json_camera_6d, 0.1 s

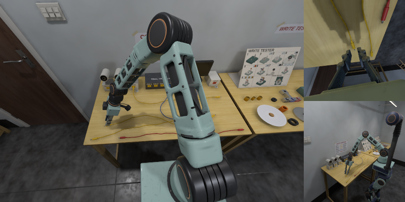R -274 124 765, -41 65 64, 26 76 -60, 24. Base. Camera 739, 0 -62 -78
{"arm": {"position": [-0.274, 0.124, 0.765], "rotation": [0.871, 0.079, 0.484, 0.263, 0.758, -0.597], "gripper": 0.024}, "base": [0.000, 0.000, 0.000]}

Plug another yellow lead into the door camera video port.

{"arm": {"position": [-0.276, 0.133, 0.779], "rotation": [0.873, 0.081, 0.481, 0.260, 0.758, -0.599], "gripper": 0.024}, "base": [0.000, 0.000, 0.000]}
